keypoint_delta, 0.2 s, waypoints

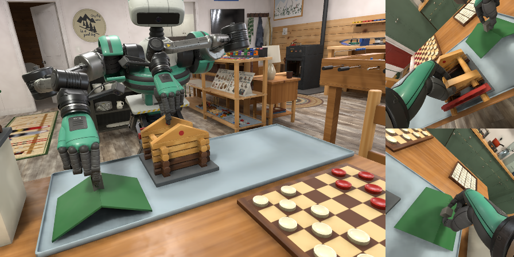R -227 259 484, 1 100 0, 40 -1 -92, 17, tips 15 25 124, 15 70 125, 6 43 74, -10 40 66, -22 40 59. L -91 208 721, 0 100 1, -41 -1 91, 6, tips 15 -32 124, 16 -60 126, 7 -45 63, -10 -43 56, -22 -42 51. Base. Camera 340, -2 32 95, 100 6 0

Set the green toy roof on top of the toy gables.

R500500500502500494498500505t500504501i500495500m500501500r500500500l500500499 L500500500502501495497501505t500498500i501503500m500500500r500500500l500500500 B500500500
